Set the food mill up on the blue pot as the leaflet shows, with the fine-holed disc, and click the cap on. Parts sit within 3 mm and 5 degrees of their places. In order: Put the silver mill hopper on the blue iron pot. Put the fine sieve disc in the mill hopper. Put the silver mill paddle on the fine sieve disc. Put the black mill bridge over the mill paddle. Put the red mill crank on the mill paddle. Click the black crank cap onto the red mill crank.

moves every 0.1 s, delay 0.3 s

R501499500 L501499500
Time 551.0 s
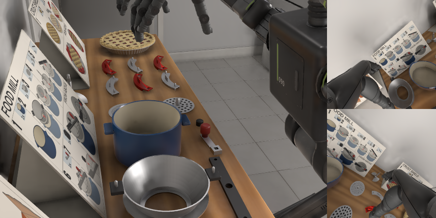C529 R489565507500600500401500485096t515488623i521606624m504606625r487607622l472604602e531549581 L505548409500600500599500515096t515512623i521394624m504394625r487393622l472396602e574538361

hold
Li501500500r500511501l500502501
Li502500500m501500500r500542494l502524507
Li502500500m502500500r502563467l506554496
Lr503550448l507561468
Lr502523457l505538455
Ll501511465
Ll500500486
Lr500500498l501500497
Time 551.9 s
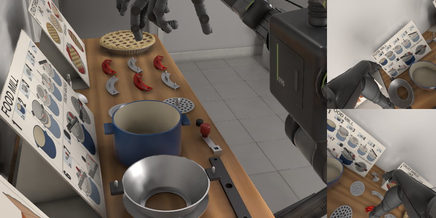C529 R489565507500600500401500485096t515488623i521606624m504606625r487607622l472604602e531549581 L505548409500600500599500515096t515512623i523394624m506394625r489457590l477451597e574538361

Lr500500498l501500498
Ri501500500r500489501l500498501 Lr500500498
Ri502500500m501500500r500458494l502476507 Lr500500498
Ri502500500m502500500r502437467l506446496 Ll500500499
Rm502500500r503450448l507439468 Ll500499499
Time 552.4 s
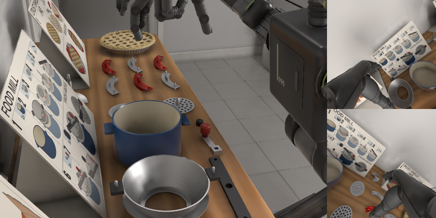C529 R489565507500600500401500485096t515488623i521606624m504606625r487606622l472604602e531549581 L505548409500600500599500515096t515512623i523394624m506394625r490461569l479462562e574538361

Rl505462455 Lr500499499
Rl501489465 Ll500499499
Rl500500486 Lr500499499
Ri500498501r500501495l500501494 Li501502501
R503499494500499500500t500506501i500491501m500494500 L501503498500502500500t500494501i501509501m500506500
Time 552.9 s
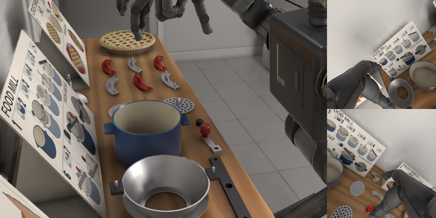C529 R489565507500600500401500485096t515488623i523606624m506606625r490540572l479537570e531549581 L505548409500600500599500515096t515512623i523394624m506394625r490460567l479461560e574538361

R506499483500498501500t500511501i500486501m500488500 L500510493499505501500t500489501i500514501m500512500
R509501468502494502500t500511501i501488500m500488500r500500499 L499516489498509501500t500489501i500512500m500512500
R512504455503488504500t500512500i501490500m500488500 L498518487497514502500t500488500i500510500m500512500
R513508448504484505500t500513500i500489500m500488500 L498519488497518502500t500487500i500511500m500512500
R514511446504482505500t500512500i500489500m500488500e486491467 L499520489497519503500t500487500i500511500m500512500
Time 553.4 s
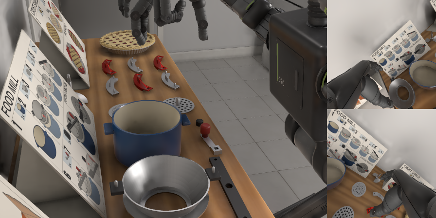C529 R490565502500600500401500483085t515496624i523593626m506598625r490541566l478539560e530548579 L504551407500600499599500510084t515504624i524407626m506403625r490460566l479461560e575540359

R515513445504482506500t500513500i500489500m500488500 L499520490497519503500t500487500i500511500m500512500
R515513447503482506500t500511500i500488500m500488500 L499519490497519503500t500489500i500512500m500512500
R515515448502482506500t500510500i500494500m500488500 L499519490498519503500t500490500i500506500m500511500
R514517449501482506500t500508500i500494500m500495500 L499519490498519503500t500492500i500506500m500505500
R514520449501481507500t500502500m500496500 L499519490498520504500t500498500m500504500
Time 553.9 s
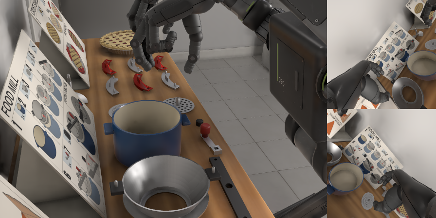C529 R496571475490599506411494455048t515515624i524577626m506579625r490540566l478539560e523544562 L503561401494600494598504478048t515485624i524423626m506421625r490460566l479461560e578551351

R514522450501482507500t500503500i500498500 L499520491498520504500i500501500m500501500e511518491
R514524451501482507500t500505499i500496499m500496499r500500499l500500499 L499520491498519504500t500495499i500504499m500504499r500500499l500500499e511517492
R513526453500482507500t500502500i500500499m500499500r500499500 L499520490499519504500t500498500i500500499m501501500r500500499l501500500e510517493
R512530455499482507500i500501500m500501500 L499520490499519504500t500496499i500502499m500502499
R511533458498483507500l501500500 L498520490499519504500t500501500i500498500m500499500r500500501
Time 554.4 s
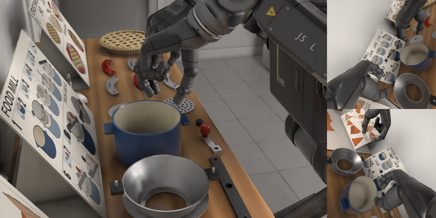C529 R502581448477597505431487429031t515523624i524569626m506569625r490540566l478539560e516545543 L501572395486599494584509446033t515478624i524430626m506430625r490460566l479461560e583562345

R510537462498483507500 L498520490499520505500
R509541467498483507500r500501500 L499520490500520505500i500499501
R508542475498485506500 L499520490500519504500
R505539485498488505500 L499520490500519504500
R503530493498492503500 L499520490500519504500
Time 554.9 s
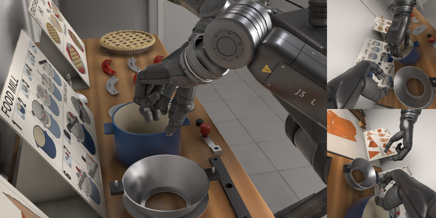C529 R507598425465594495458480411030t515525624i524570625m506570625r490540566l479539559e511553527 L500583389477597499560513421029t515475624i524431625m506431625r490460566l479461560e587571343

R501521498 L499520490501520504500
R501511500 L498520490501520504500
R501504501500500500500 L498521490501519504500
L498521490502519504500e492504501
L498521490502519504500
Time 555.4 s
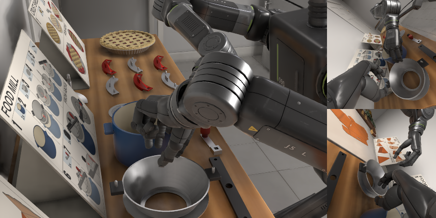C529 R508614418461591487474476407030t515525624i524570625m506570625r490540566l479539559e507564522 L498594384472595509528518406029t515475624i524431626m506431625r490460567l479461560e587576342

L498521490502520504500
L498521491502519503500
L498519492502517503500
L499518493502515502500
L500516494501511502500
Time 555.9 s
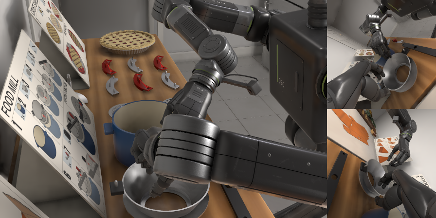C529 R508615418461591487474476407030t515525624i524570625m506570625r490540566l479539559e507565522 L497605379471593523493522403029t515475624i524431626m506431625r490460567l479461560e581579342

L500514496500506501500
L500509498
L500504501500501500500
hold
hold
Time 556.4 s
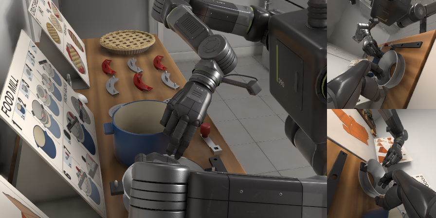C529 R508615418461591487474476407030t515525624i524570625m506570625r490540566l479539559e507565522 L496614375473591531474524407029t515475624i524431626m506431625r490460567l479461560e575583344

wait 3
R501498502 L502497501
L502497502
hold
hold
Rt500501500i500499500 L501500501i500501500
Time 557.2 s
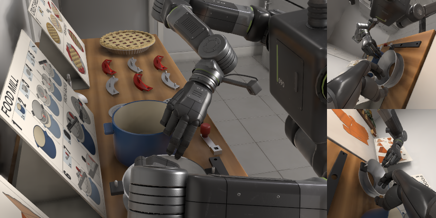C529 R508615418461591487474476407030t515525624i524570625m506570625r490540566l479539559e507565522 L496615376473591531473524407029t515475624i524431626m506431625r490460567l479461560e574583345

R500505499t500505500i500495500m500495500 L501505503t500496501i500506500m500504501
R499511497i500495500 L502511506
R499515495t500505500i500495500m500495500 L503515508t500496500i500506500m500505500
R499515494t500504500i500495500m500495500 L503514508t500494500i500506500m500506500
R499512495t500504500i500495500m500495500 L502511506i500506500m500506500
R500509497t500504500i500494500m500495500 L502508505t500495500i500506500m500505500
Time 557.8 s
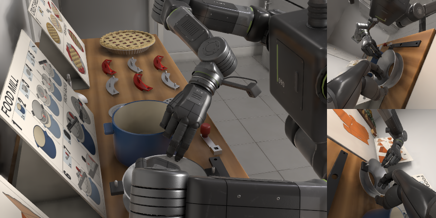C529 R508617418461591487474476407023t515528624i524566625m506566625r490540566l479539559e507567521 L496617377473591531473524407023t515473625i524435626m506434626r490460567l479461560e575584344

Rt500504500i500494500m500495500 Lt500495500i500506500m500506500
Rt500504500i500494500m500495500 Lt500495500i500507500m500506500
Rt500505500i500494500m500495500 L501499501t500495500i500502500m500506500
R500499501t500505500m500495500 Lt500494500i499501499m500505500
Rt500505500i499499499m500495500 Lt500494500
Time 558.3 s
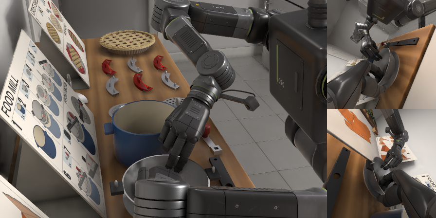C529 R507623415461591488474476407009t515534624i524558626m506559625r490540566l479539559e506571518 L497623379473591532473524407008t515466625i524444626m506442626r490460567l479461560e576586344

Rt500502500i499498499m500498500 Lt500492497i498509497m500505497r500500499
Rt501516494i497489496m500493496r500500498l500500499 Lt502477489i496518494m499512492r500500497l500500498
Rt504530485i496481493m499486491r500500497l500500498 Lt505464478i494524489m498519487
Rt506540476i494476489m498480487l500500497 Lt506461476i494525488m498520487r500500497l500500497
Rt505539476m498481488r500500497 L500499500499499500500m498519488r500500497
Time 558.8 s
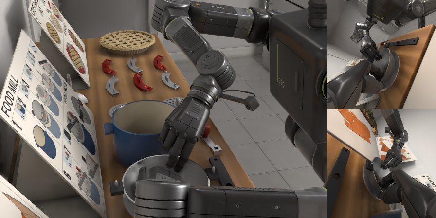C529 R507623415461591487474476407000t515539625i524555626m506553626r490540566l479539559e506571518 L497623379473591532473524407000t515460625i524445626m506447626r490460566l479461560e576586344

Ri491479489m499482489r500500497l501501497 Lr500500497l501500498
R502498502r500500497 L501497500r500500497l501499498e500495500
R501488502i493478488r500500497l501501498 L501487500r500500497l501499498
R501475502r500500497l500500498 L501475500t505462477l500500498
R500461504 L500460502r500499497l500500498
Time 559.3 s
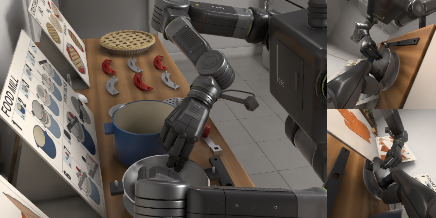C529 R507623415461591487474475407000t516541624i524553626m506552625r490540562l479539556e506571518 L497623379473591531474525407000t516459624i524447626m506448625r490460562l479461556e576586344

R500452507i493478489r499501498l500500498 L500451506
R498448516 L497448514
R496452525 L495452524r500499499l500499498e487481506
R493458535r500501499l500501499 L493458534
R491463542 L492463540
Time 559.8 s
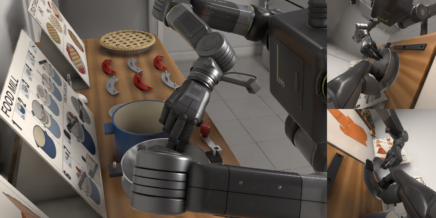C529 R507610416461591487474475407000t516541624i525553626m506552625r490540558l479540553e508563521 L497610380474591531474525407000t516459624i524447626m506448625r490459558l479460553e575582344

R491471546 L491471545r499499499
R490478549501500500500r500501499l500501500 L490477547
R490486551 L490485549e482490511
R490493552 L490492551e481491512
R490503551e512510550 L490502550e481494512
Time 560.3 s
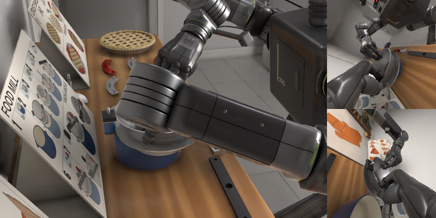C529 R503590433461591486474475407000t516541624i524553626m506552625r490542557l479541551e511553540 L493591397474591531474524407000t516459624i524447626m506448625r490458557l478459551e568574348

R491513548 L490513547e483499511
R493523537 L493522535
R496528525 L496527523
R498523512 L498523510
R500516505 L500516503
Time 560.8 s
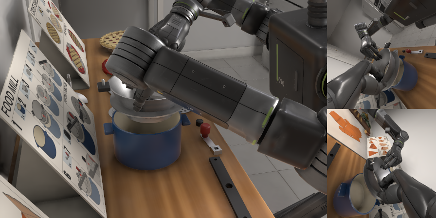C529 R498590457460591486475475407000t516541624i524553626m506552625r490542556l478542551e516558565 L488590422474591531474524407000t516459624i524447626m506448625r490458556l478459551e558571354

R501508501 L501507500
hold
R501499501
hold
hold
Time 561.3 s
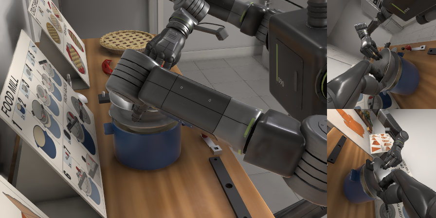C529 R497600464461591486475475407000t516541624i524553626m506552625r490542556l478542551e517565572 L487601428474591531474525407000t516459624i524447626m506448625r490458556l478459551e556575355

hold
R501501500 L500499498499499500500
R501502500501501499500t504538477m499482489r500501499 L500501498
R501504501 L501503499
R501505501 L501503499
R501505501 L500504499t504462477i494523488r500499499l500499500
R501505501 L500504499
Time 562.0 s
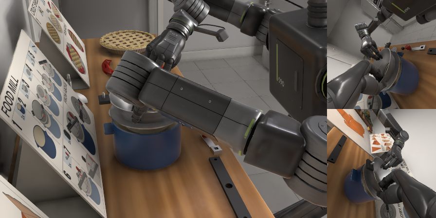C529 R497601464461591487474475407000t516541624i524553626m506552625r490543556l478542551e517566572 L487601428474591531474525407000t516459624i524447626m506448625r490458556l478459551e556576355

R501505501 L500504499
R501504501 L501503499
R501504501 L501502499
L500501499
R501501501
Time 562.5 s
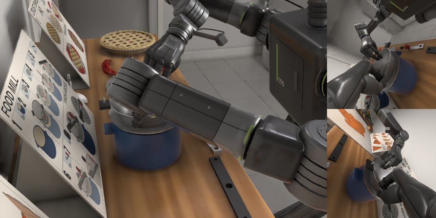C529 R497604464461591487474476407000t516541624i524553626m506552625r490543556l478542551e517567572 L487604428474591531474525407000t516459624i524447626m506448625r490457556l478458551e556577355

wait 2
Rt501521491i497488495m499491495 L500499499t501479491i497512495m499510495
R501500501t500499500i500499500m500499500 Lt499500500i500501500m500501500
Ri500501500m500501500 Lt500501500i500499500m500499500
Rt500499500i499501500m501501500 L500499499t500502500i500499500m500498500
Rt500499499i499501499m500502499 Li499499499m500498499
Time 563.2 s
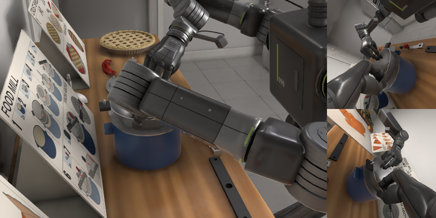C529 R497605464461591487474475407000t516541624i525553626m506552625r490543556l478542551e517568572 L487605428474591531474525407000t516459624i524447626m507448625r490457556l478458551e556578354

Rt500497500i499502500m500502500 Lt500502500i499498499m500498499
Rt500491500i500509499m500508500r500498504l501498502 Lt500508500i501488500m500492499r500501504l500502503
R501497501t500486501i500516499m500516500l501497503 Lt500513500i500485498m500485499l500501503
R502488504t499484501i499517499m500517500r500498507l500498505 Li500489498m499488500r500502507l500501503
R503477509t499489500i499510500m500510500 Li499497499m499494501l501502504
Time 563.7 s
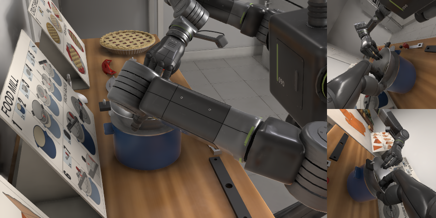C529 R497605464461591488474476407003t516538624i524557626m506556625r490543556l478542551e517568572 L487606428474591531475524406004t516462624i524443626m507444625r490457556l478458551e556578354

R502468514500503500500i500503500l500499503e512482510 Lm500500501r500500504
R499464518501507499500i500499500r500500502l501500502 Li500502501r500500502l501501503
R493469518501512497500r500500502 Lr500500502
R486478517501516496500r500500502l501500502 Ll500500502
R480484517501519496500l500500502 Lr500500502
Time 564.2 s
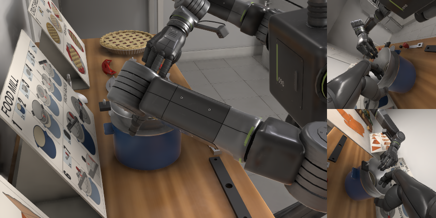C529 R497598467461591488472476407038t515521624i524574626m506573625r490541563l478539557e519564574 L486605428473591530475524406029t515475624i523430625m506431625r490459563l478461556e556577354

R478489517501520496500 Ll500500502
R477492517500520496500
R475495517500520496500
R474497516500519496500
R475498515500519496500e499493493
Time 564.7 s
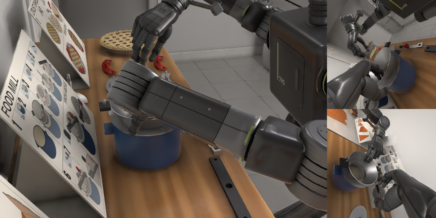C529 R490587477466594500446480418038t515520624i524573625m506573625r490541566l479539559e523557575 L486606428474591531475524406028t515475624i524432626m507432625r490459566l478461559e556577355

R474500515499520496500
R474501515499520496500 L501497500
R474502515498520497500 L500487496
R474503515498519497500 L499478493
R474504514498519497500 L498471494e499486503
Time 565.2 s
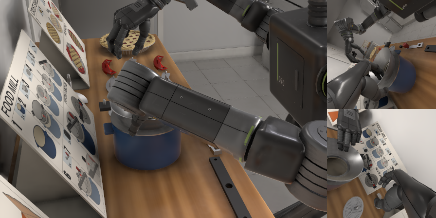C529 R476586485475596509420485442038t515520624i524573625m506573625r490541566l479539560e522554572 L486606428473591530475524406028t515475624i524432626m507432625r490459566l478461560e556577354

R474504514498520497500 L497469499499499500500
R475505514498520497500 L494472516497497498500
R474506514497520497500 L492475536496494497500
R474508515497519498500 L490483551494493495500e475476528
R475508515497519498500 L490490557494492495500e473475532
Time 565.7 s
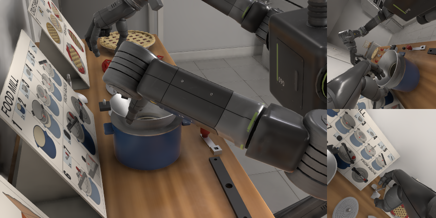C529 R463589493486598513404490474038t515520624i524573625m506573625r490541566l479539560e519554568 L485595425473592530475524406028t515475624i524432626m507432625r490459566l478461560e556573356

R476508514496519498500 L490496559494492494500e474476537
R476509512496519499500 L491501558495491494500
R476510512496520499500 L492505557495491495500
R477512512496519499500 L492511556495491495500e477488543
R478513512496519499500 L491516555495491494500e479490546
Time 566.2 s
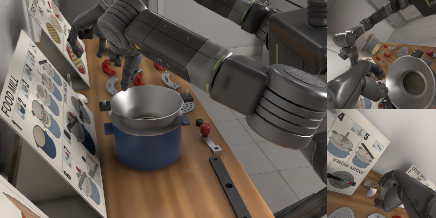C529 R450593500496599510401495509038t515520624i524573625m506573625r490541566l479539560e516556562 L480588449479596518488516402028t515475624i524432626m507432625r490459566l478461560e544561370

R480513511497519500500 L492520554496491493500e480494548
R483516509497516500500 L493527549496491493500e481502546
R485516507497513500500 L493534544496491494500e483508543
R491515505498509500500 L494542535496491494500e485513537
R496511502 L496546525497491494500e488516529
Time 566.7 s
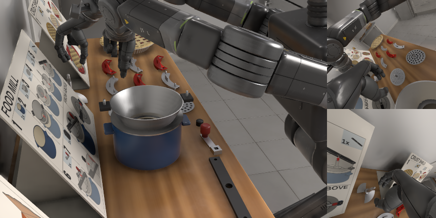C529 R437600506500600504410499543038t515520624i524573625m506573625r490541566l479539560e511560554 L476595478489599506506507400028t515475624i524432626m507432625r490459566l478461560e532555393

R499507500500501501500 L499545513499494496500e490519516
L500538505500497499500e493518506
L501528499500499500500e495515501
R502498499 L501518498e498510499
L501508499
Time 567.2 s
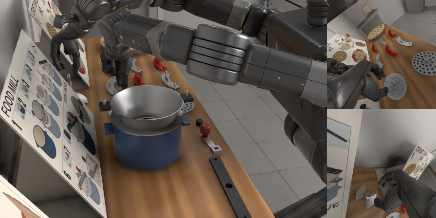C529 R432607508501600500416500555038t515520624i524573625m506573625r490541566l479539560e509563551 L473616494499600499520499402028t515475624i524432626m507432625r490459567l478461560e525560410

hold
hold
hold
hold
hold
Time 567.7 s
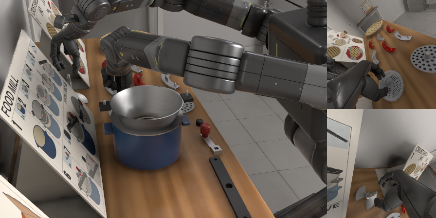C529 R433607508500600500416500555038t515520624i524573625m506573625r490541566l479539560e509563551 L473625494500600499521499402028t515475624i524432626m507432625r490459567l478461560e524565411

R502498498 L502498498
R502498497 L502498497
hold
L501499499
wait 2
L502503500t500498500i500503500m500502500
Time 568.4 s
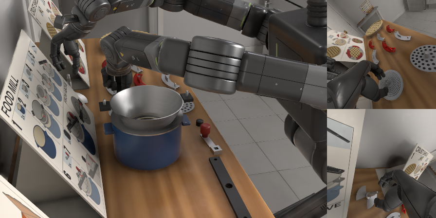C529 R433607508500600500416500555038t515520624i524573625m506573625r490541566l479539560e509563551 L473625494499600499521499402028t515475624i524432626m507432625r490459567l478461560e524564410

L503508501501500500500t500496500i500506500m500505500
L503511501t500496500m500505500
L502511500t499496500i500506500m500505500
L501509500t499496500i500506500m500505500
L501506500t500496500i500506500m500505500
